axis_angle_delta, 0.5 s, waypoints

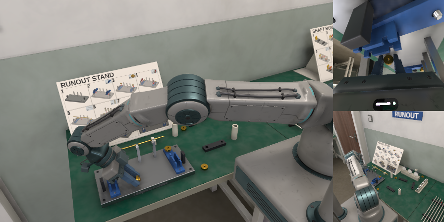R 326 486 37, -19 -57 -80, 95 -31 -1, 25. Base. Camera -246 560 668, 79 -28 -55, -37 -93 -6

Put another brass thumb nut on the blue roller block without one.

position: -0.1 0.0 0.6; rotation: 0.95 -0.31 -0.01 3.5; gripper: 0.0
base: 0.0 0.0 0.0
